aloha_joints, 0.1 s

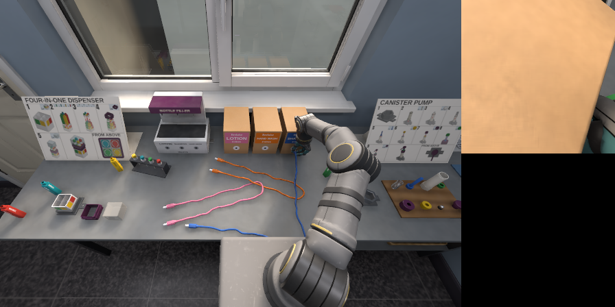R joints 35 69 38 64 -56 58 113, 591 -147 48, 17 42 -89, -13 -89 -44, 10, tips 12 29 104, 20 53 106, 6 51 105. Torso joints 587. Base. Head 0 52. Camera 15 158 773, 62 0 -79, 0 -100 0
[0.614, 1.206, 0.659, 1.118, -0.972, 1.006, 1.978, 0.13, 0.012, 0.029, 0.104, 0.020, 0.053, 0.106, 0.006, 0.051, 0.105, 0.587, 0.000, 0.000, 0.000, 0.001, 0.908]

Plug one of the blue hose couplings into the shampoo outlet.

[0.616, 1.202, 0.659, 1.127, -0.973, 1.000, 1.982, 0.37, 0.013, 0.017, 0.105, 0.020, 0.062, 0.105, 0.005, 0.061, 0.105, 0.587, 0.000, 0.000, 0.000, 0.002, 0.908]
